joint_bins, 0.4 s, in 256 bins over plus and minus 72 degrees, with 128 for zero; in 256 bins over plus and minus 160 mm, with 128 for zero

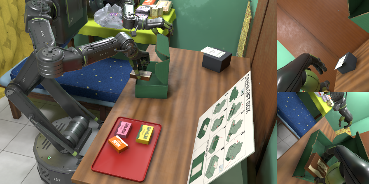R joints 72 54 -78 109 90 -52 -46, 469 -138 916, 31 0 -95, 0 100 -1, 45, tips 16 16 124, 24 76 125, 7 76 125, -10 42 56, -22 41 51. L joints 51 54 -79 127 -23 -85 82, 516 237 949, 66 29 -69, -72 -2 -70, 24, tips 15 -27 124, 24 -66 125, 6 -67 125, -10 -41 66, -21 -39 60. Torso joints 407. Base. Camera 762 -1261 1615, -21 79 -57, 96 27 2

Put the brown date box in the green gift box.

131 103 124 115 129 124 121 80 128 128 128 128 128 128 128 128 128 128 128 128 128 128 128 128 128 128 128 128 128 128 65 128 128 128 128 128 128 128 128 128 128 128 128 128 128 128 128 128 128 128
